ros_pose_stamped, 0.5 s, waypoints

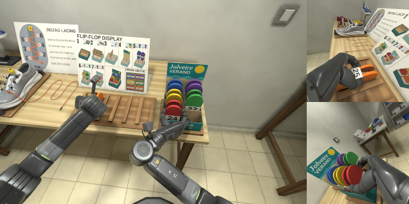R 442 -84 984, 98 -11 -18, -11 -99 0, 62, tips 15 7 124, 24 84 125, 7 85 125, -10 43 56, -22 42 51. L 557 303 928, 65 -7 -75, -11 -99 -1, 33, tips 15 -23 124, 23 -71 125, 6 -71 125, -10 -43 56, -22 -42 51. Base. Head 0 48. Camera 71 2 1464, 67 0 -74, 0 -100 0
right_pose: {position: {x: 0.4419, y: -0.0839, z: 0.9842}, orientation: {x: 0.767, y: -0.041, z: 0.639, w: 0.035}}
right_gripper: {position: 0.0619}
right_thumb: {thumb_x: 0.0153, thumb_y: 0.0075, thumb_z: 0.1245}
right_index: {index_x: 0.0238, index_y: 0.0839, index_z: 0.1254}
right_middle: {middle_x: 0.0065, middle_y: 0.0849, middle_z: 0.1254}
right_ring: {ring_x: -0.0099, ring_y: 0.0432, ring_z: 0.0557}
right_little: {little_x: -0.0217, little_y: 0.0417, little_z: 0.0512}
left_pose: {position: {x: 0.5568, y: 0.3032, z: 0.9281}, orientation: {x: 0.935, y: -0.054, z: 0.351, w: 0.017}}
left_gripper: {position: 0.0332}
left_thumb: {thumb_x: 0.0149, thumb_y: -0.0230, thumb_z: 0.1240}
left_index: {index_x: 0.0234, index_y: -0.0712, index_z: 0.1251}
left_middle: {middle_x: 0.0063, middle_y: -0.0712, middle_z: 0.1252}
left_ring: {ring_x: -0.0105, ring_y: -0.0425, ring_z: 0.0561}
left_little: {little_x: -0.0219, little_y: -0.0417, little_z: 0.0508}
base: {forward: 0.0000, left: 0.0000, turn_left: 0.000}
head: {pan: 0.000, tilt: 0.837}

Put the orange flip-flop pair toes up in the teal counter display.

right_pose: {position: {x: 0.4412, y: -0.0849, z: 0.9834}, orientation: {x: 0.767, y: -0.041, z: 0.639, w: 0.036}}
right_gripper: {position: 0.0695}
right_thumb: {thumb_x: 0.0155, thumb_y: 0.0037, thumb_z: 0.1244}
right_index: {index_x: 0.0238, index_y: 0.0882, index_z: 0.1255}
right_middle: {middle_x: 0.0066, middle_y: 0.0885, middle_z: 0.1254}
right_ring: {ring_x: -0.0102, ring_y: 0.0426, ring_z: 0.0560}
right_little: {little_x: -0.0212, little_y: 0.0413, little_z: 0.0517}
left_pose: {position: {x: 0.5569, y: 0.3031, z: 0.9279}, orientation: {x: 0.935, y: -0.054, z: 0.351, w: 0.017}}
left_gripper: {position: 0.0186}
left_thumb: {thumb_x: 0.0155, thumb_y: -0.0371, thumb_z: 0.1209}
left_index: {index_x: 0.0226, index_y: -0.0640, index_z: 0.1238}
left_middle: {middle_x: 0.0060, middle_y: -0.0640, middle_z: 0.1233}
left_ring: {ring_x: -0.0107, ring_y: -0.0427, ring_z: 0.0560}
left_little: {little_x: -0.0211, little_y: -0.0408, little_z: 0.0511}
base: {forward: 0.0001, left: -0.0001, turn_left: 0.000}
